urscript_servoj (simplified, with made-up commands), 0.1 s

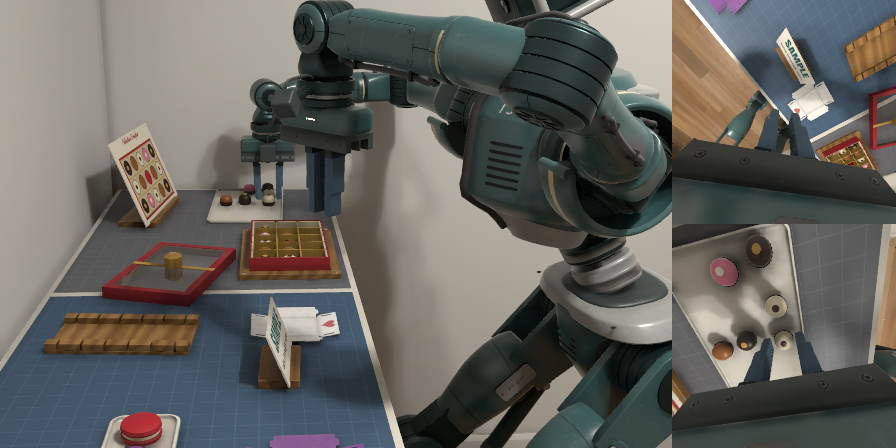R joints 112 88 -115 92 -90 87 -78, 377 -540 29, -1 -1 -100, -99 14 1, 32. L joints 125 41 -103 105 -63 93 -85, 410 163 205, -1 1 -100, 54 -84 -1, 16. Torso joints 257. Base. Camera 612 1070 467, -22 -93 -30, -97 23 2
right: servoj([1.9479, 1.5374, -2.0078, 1.6082, -1.5716, 1.5245, -1.3580])
right: rq_move(182)
left: servoj([2.1746, 0.7154, -1.8048, 1.8397, -1.0910, 1.6311, -1.4859])
left: rq_move(218)
set_torso([0.257])
set_base([0.000, 0.000, 0.0000])

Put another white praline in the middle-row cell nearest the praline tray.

right: rq_move(189)
set_base([0.000, 0.000, -0.0002])
